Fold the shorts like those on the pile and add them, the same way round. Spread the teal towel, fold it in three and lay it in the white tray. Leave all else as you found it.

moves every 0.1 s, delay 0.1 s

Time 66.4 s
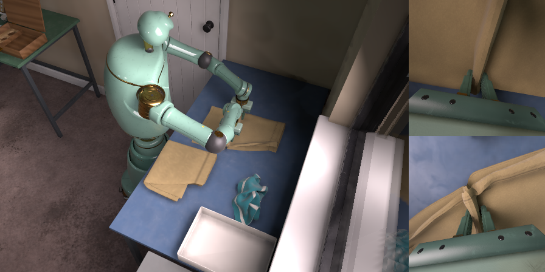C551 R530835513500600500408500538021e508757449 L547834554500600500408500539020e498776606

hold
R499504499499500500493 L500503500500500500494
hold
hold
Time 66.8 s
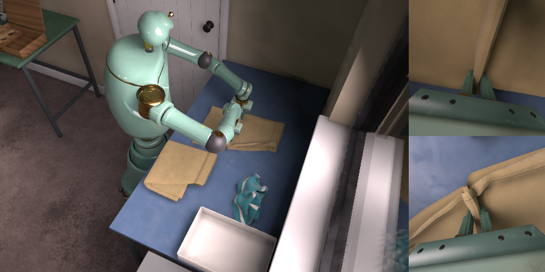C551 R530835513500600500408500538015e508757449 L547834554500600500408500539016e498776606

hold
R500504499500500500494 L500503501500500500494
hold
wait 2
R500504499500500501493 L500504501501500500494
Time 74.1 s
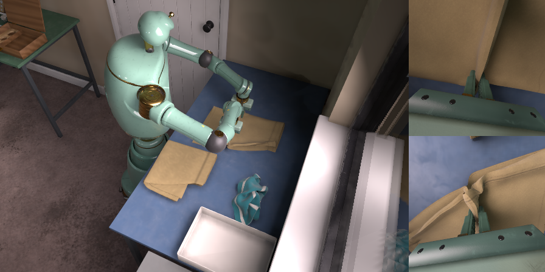C551 R530831513500600500408500538009e508755448 L547830554500600501408500539008e499774607

R499480500499501499500 L500480501
R499478500499500498500 L500479501500500499500
R500478500498500497500 L500479500499500497500
R500479500498500496500 L500478501498500496500
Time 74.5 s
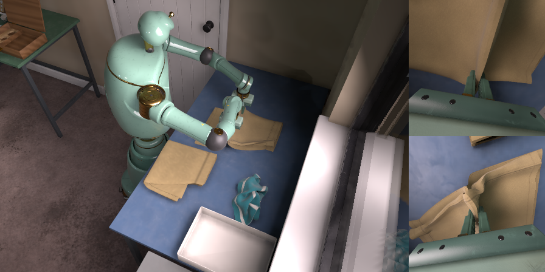C551 R530822513502600499408502539009e508750447 L547822554501600500407501538008e500771609

R499479500498500495500 L499479501497500495500
R499478500497500495500 L499479501498500495500
R498478500497500495500 L499478500498500495500
R498479500498500496500 L499479501498500496500
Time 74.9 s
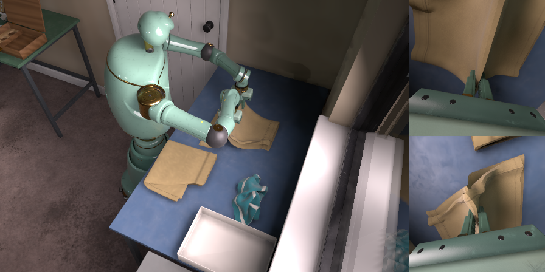C551 R530813513509600496408509539009e508744447 L547813554509600496408509538008e501768614

R498479500498500496500 L498479501498500496500
R498478500497500495500 L498478501498500495500
R497478500497500495500 L498478501498500495500
R498478501497500495500 L498478501498500495500
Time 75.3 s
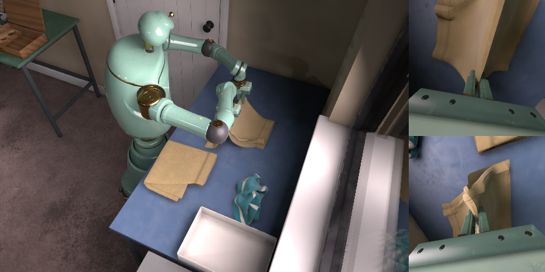C551 R530804514516599493409517538009e509738447 L546803554516599493409517537008e502764619

R498479501498500495500 L498479501498500495500
R498478500498500495500 L499478501498500495500
R498478500497500495500 L499478501498500495500
R498478501497500495500 L498478501498500495500
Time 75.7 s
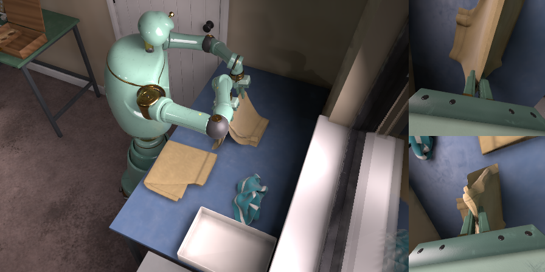C551 R529794514523597490411525538009e509732448 L546794554523597490410525537008e502760622

R498478501497500495500 L498478501498500495500
R498478500497500495500 L498478501498500495500
R498478500498500495500 L498478501498500495500
R497478501498500494500 L498478501498500495500e500494505
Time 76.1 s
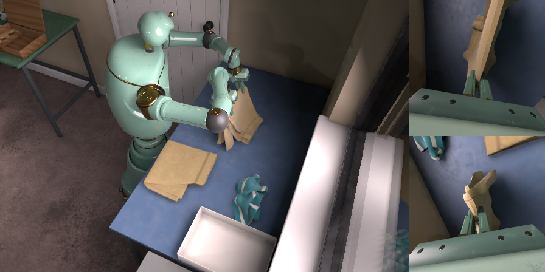C551 R528785514530594487413533537009e508725450 L545785555531594487413533536008e502755625

R497478501497500494500 L498478501497500495500
R498478500497500495500 L498478501498500495500
R498478500497500495500 L498478502498500494500
R497480500498500495500 L498480501498500495500
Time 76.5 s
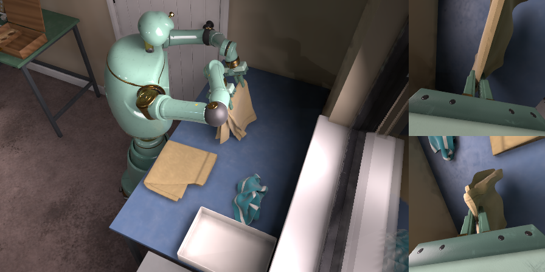C551 R528775515538591484416541535009e507718452 L544775555538591484415541534008e502752627

R497482501498500496500 L498482501498500496500
R498484500498500497500 L499484501499500496500
R499487500498500497500 L499487501499500497500
R499490500 L499490501499500498500
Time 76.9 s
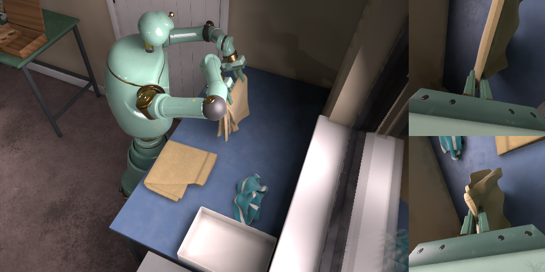C551 R527768515544588482419547534009e505712453 L544768555544588482419547533008e502748629

R499493500499500498500 L499493501499500498500
R499495500
L500498500
hold
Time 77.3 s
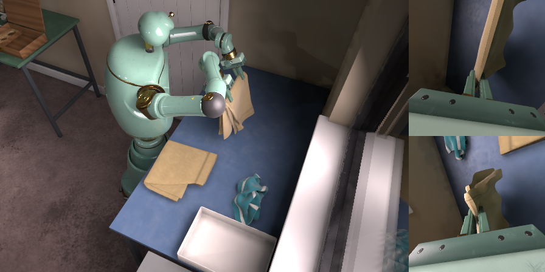C551 R527765515546587481420550533009e505710454 L543765555546587481420550533008e502747630

hold
hold
hold
hold
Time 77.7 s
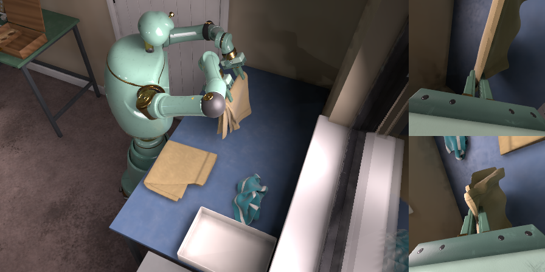C551 R527765515546587480420550533009e505710454 L544765555546587481420550533008e502746630

hold
hold
L499499501
hold
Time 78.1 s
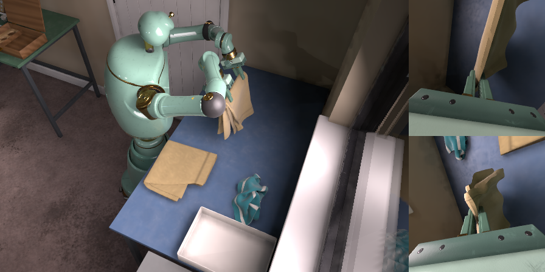C551 R527765515546587481420550533009e505710454 L544765555546587481420550533008e502746630

hold
hold
hold
hold
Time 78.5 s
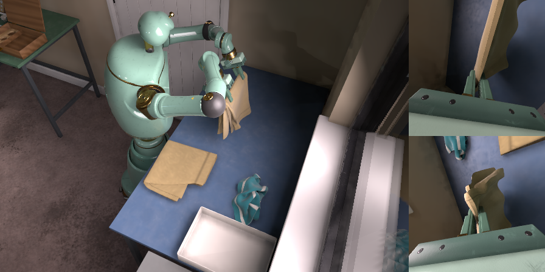C551 R527765515546587481420550533009e505710454 L544765555546587481420550533008e502746630

hold
hold
hold
hold
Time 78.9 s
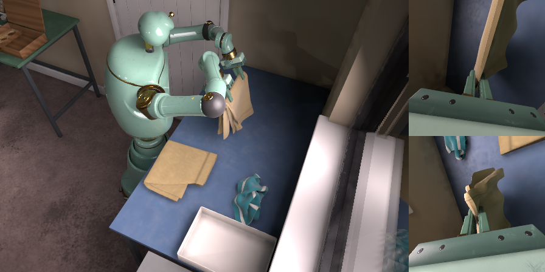C551 R527765515546587481420550533009e505710454 L544765555546587481420550533008e502746630

hold
hold
hold
hold
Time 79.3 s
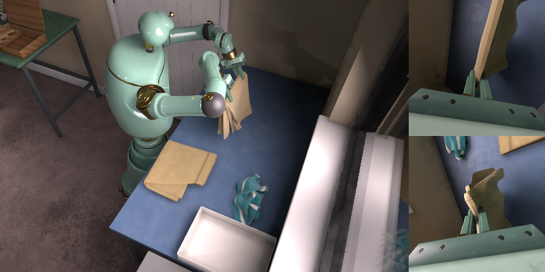C551 R527765515546587481420550533009e505710454 L544765555546587481420550533008e502746630

hold
hold
hold
hold
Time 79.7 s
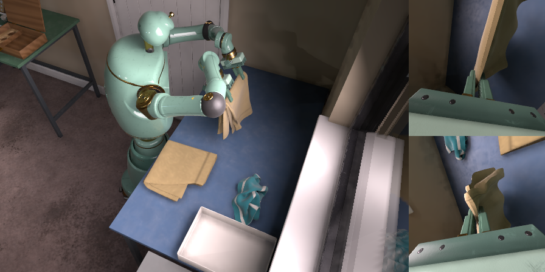C551 R527765515546587481420550533009e505710454 L544765555546587481420550533008e502746630

hold
hold
hold
hold
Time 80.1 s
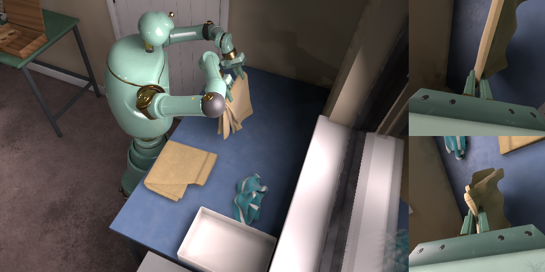C551 R527765515546587481420550533009e505710454 L544765555546587481420550533008e502746630

hold
hold
hold
hold
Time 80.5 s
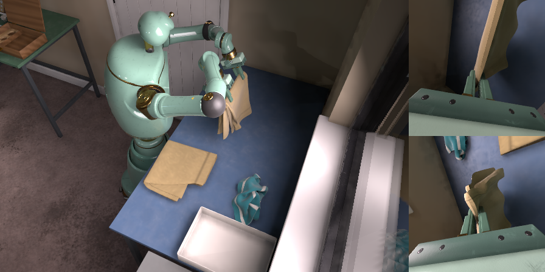C551 R527765515546587481420550533009e505710454 L544765555546587481420550533008e502746630

hold
hold
hold
hold
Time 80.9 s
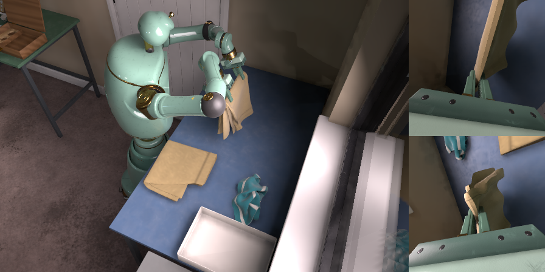C551 R527765515546587481420550533009e505710454 L544765555546587481420550533008e502746630

hold
R500499500 L501499501 B499501499
R502499501 L502499501 B498501498
R503499501500499500500 L502499502500499500500 B497502497
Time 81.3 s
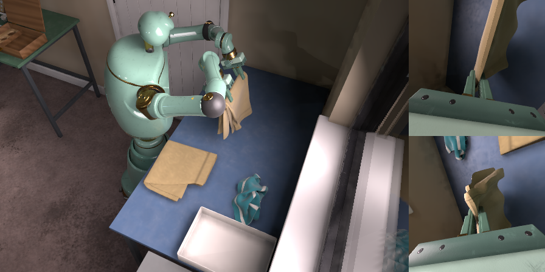C551 R527765515546587481420550534009e504710454 L544765555546587481420550533008e502746630

R504499501 L502499502 B497502496
R504499501500499499500 L503499503500499499500 B496503494
R506499502 L505499503500498499500 B495503494
R507499502500498500500 L505499503 B494504493
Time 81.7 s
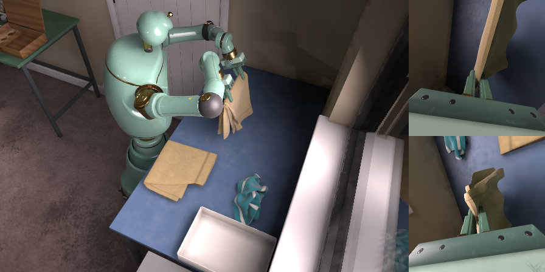C551 R527765515546587481420550534009e502710454 L544765555546587481420550533008e502747630

R508499502 L506499504500498500500 B493504492
R508499503500498500500 L507499504500498500500 B493504491
R509499503 L507499504500498499500 B492505491
R511499503500498499500 L508499505500498499500 B491506490
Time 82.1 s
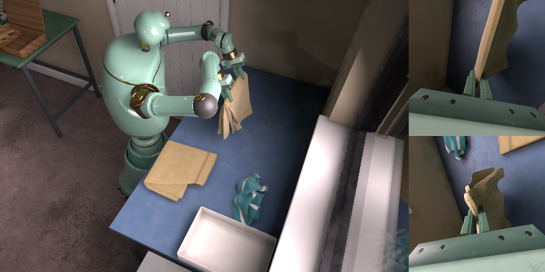C551 R527765515546587481420549533009e497711454 L544765555546587481420550533008e501747629

R511499504499497499500 L508499506500498500500 B490506489
R512499504 L509499506500498500500 B490506488
R513499504500498500500 L510499506500497499500 B490507487
R515499505500497500500 L511499506500497499500e500503498 B489507486
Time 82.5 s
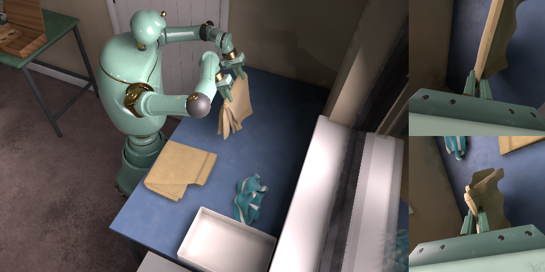C551 R527765515546587480420550534009e491711455 L544765555546587481420550533008e499747628

R515499505500497499500 L511499507500497500500 B488507486
R515498505500497499500 L511498506500497500500 B488508486
R516499505500497499500 L512499507500497499500 B487508485
R517499506500496499500 L513499508500497499500 B487508485
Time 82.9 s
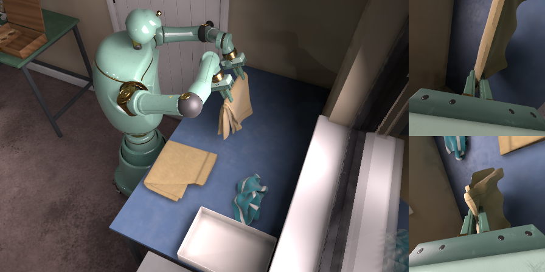C551 R527765515546587480420550534009e484712456 L544764555546587481420549533008e497748627

R516499505500496499500 L512499507500497499500 B487509485
R517499505500497500500 L513498507500497499500 B486509484
R518498506500497500500 L513499509500496500500 B486509483
R518498506500496499500 L513499508500496500500 B486509483
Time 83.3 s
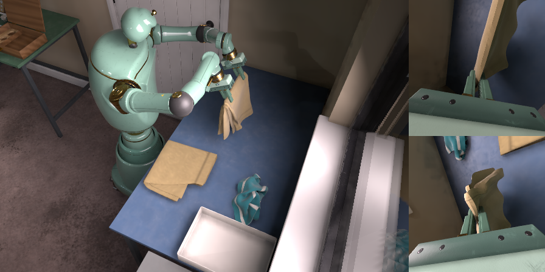C551 R527765515545587480420549533009e475713459 L544765555546587481420550533008e495748626

R518499506500496499500 L513499507500497499500 B485509483
R518499506500496499500 L513499508500497499500 B485509483
R518498506500496499500 L513498509500496499500 B486509482
R519499507500496499500 L514498508500496500500 B485509482
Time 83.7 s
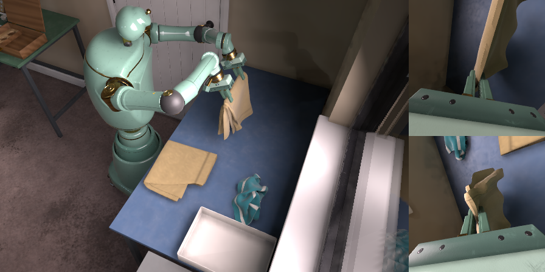C551 R527765514546587480420550533009e467714462 L544765555546587481420550533008e492748625

R519499506500497500500 L514499508500497500500 B485509483
R518498506500497499500 L513499508500497499500 B486510483
R518498507500496499500 L514499508500496499500 B486510483
R519499507500496499500 L514499508500496499500 B486509483
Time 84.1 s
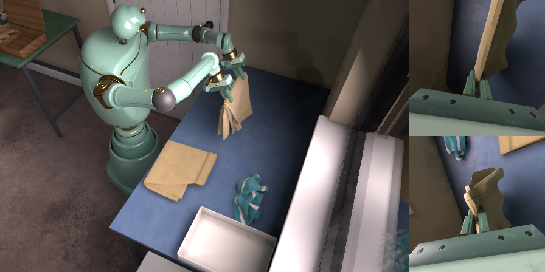C551 R527765514546587480420550533009e459716467 L544765555546587481420550533008e490747624

R518499505500497499500 L513499507500497499500 B486509483
R517498505500497499500 L512498507500497500500 B486509484
R517498506500496499500 L512498508500497500500 B486508484
R516498507500496499500 L512498508500497499500 B487508485
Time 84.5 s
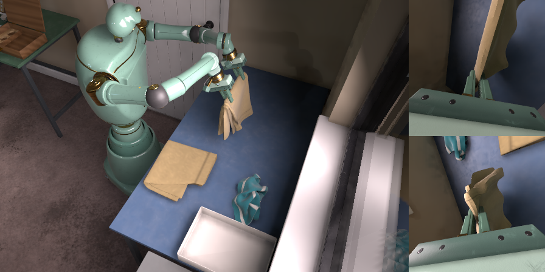C551 R527765514546587480420550533009e451718474 L544765555545587481419549533008e487746623

R516499505500497500500 L512499506500497499500 B487508485
R516499505500497500500 L512499506500497499500 B487508485
R515499505500497499500 L511499506500497499500 B488508486
R513498504500498499500 L510498506500497499500 B489507487
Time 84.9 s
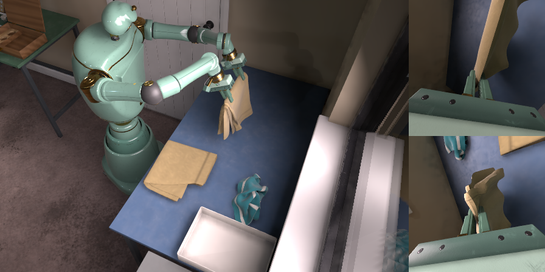C551 R527765514545587480420549533009e445719480 L544765555546587481420550533008e485746622

R513499504500498499500 L510499506500497500500 B489507487
R512499504500497499500 L509499505500498500500 B490506488
R512499504 L508498506500498499500 B491506489
R511499504500498499500 L508499505500498499500 B491506490
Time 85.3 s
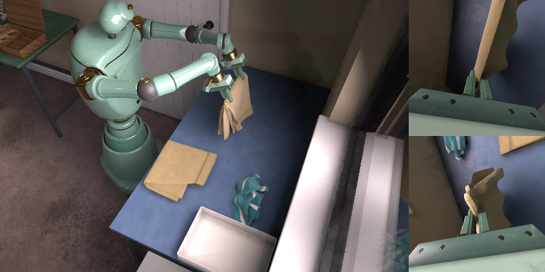C551 R527765514546587481420550533009e440721486 L544765554546587481420549533008e483745621

R510498504500498499500 L508499505499498500500 B492505490
R509498503500498500500 L506499504499498500500 B492505491
R508499502500498500500 L505499503500498499500 B493504492
R507499503 L505499504 B494504493
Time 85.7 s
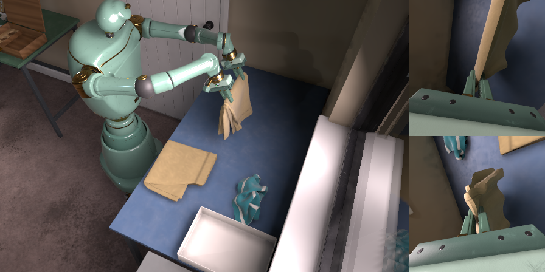C551 R527765514545587481420549534009e437722492 L544765554546587481420550533008e481744620

R507498502499499499500 L505498503500499500500 B495504494
R506499503 L504499503500499500500 B495503494
R504499502500499500500 L503499502 B496502495
R502499500 L501498501500499499500 B497502496
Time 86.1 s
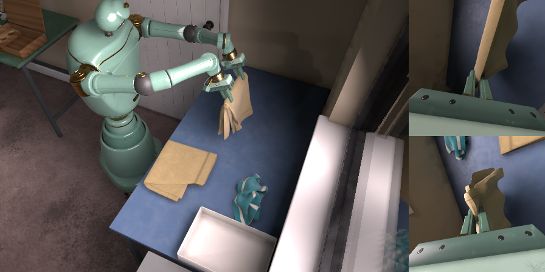C551 R527765514546587480420550534009e435723497 L544765555546587481420550533008e480744620

R502498501 L501498500
L501499501 B499500499
hold
hold
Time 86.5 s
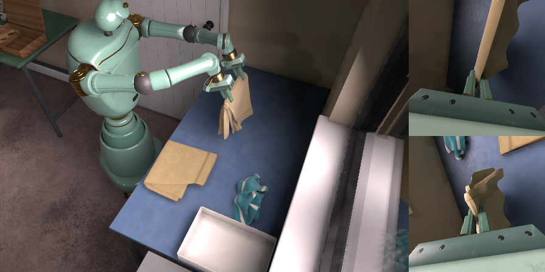C551 R527765514545587480420549534009e434723499 L544765554546587481420550533008e479743619

hold
hold
hold
B500498500
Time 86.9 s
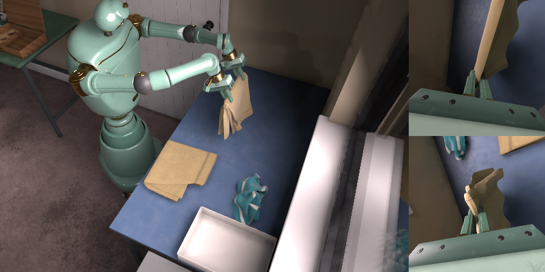C551 R527765514545587480420550534009e434723499 L544765554546587481420550533008e479743619

B499492500
B498483501
R498499498 B498475502
B497467502
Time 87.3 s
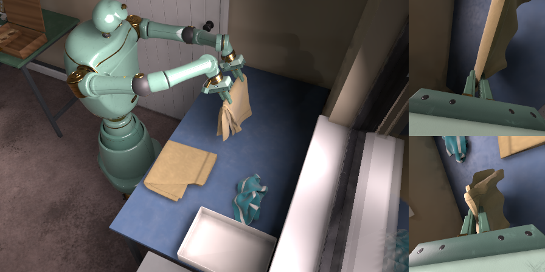C551 R525765510545587480420550534009e433723496 L542765550546587481420550533008e478743616

B497460502
B496453503
B495447503
R498498499 B495443503
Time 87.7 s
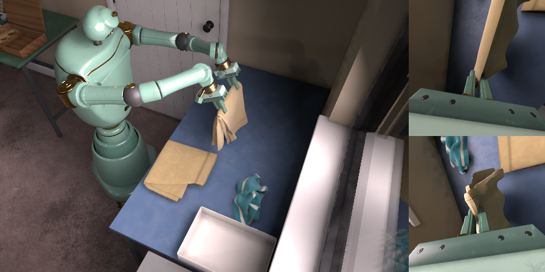C551 R518765494545587481420549533009e426723481 L534765535546587481420550532008e470743602

B495440503
B495439503
B495438503
B495440503
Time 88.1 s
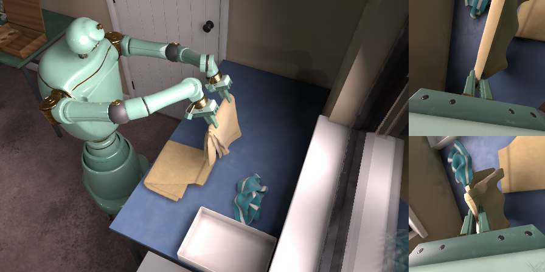C551 R508765471546587481419550532009e417723458 L524765512547587482419550532008e459743579

B495443504
B496447503
B496452502
B496458502
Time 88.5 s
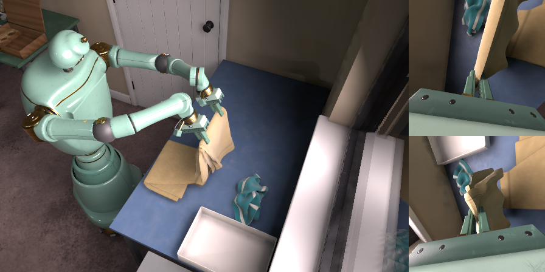C551 R498765451546587482419550532009e408723436 L514765491547587482419550531008e449743557

B497465502
B498473502
B498481501
B499490500
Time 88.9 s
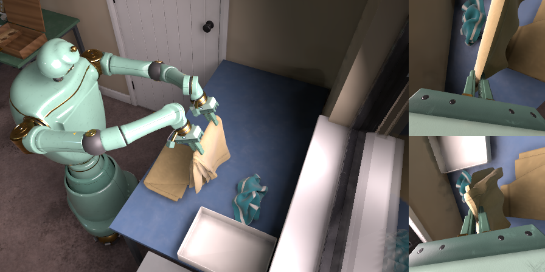C551 R493765438546587482419550531009e402723422 L509765479547587483419550531008e443743544

hold
hold
hold
hold
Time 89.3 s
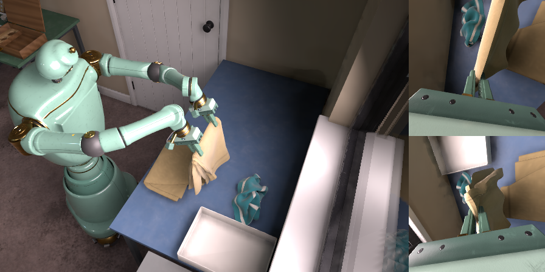C551 R493765438546587482419549531009e401723419 L509765478547587482419550530008e442743541

hold
hold
hold
hold
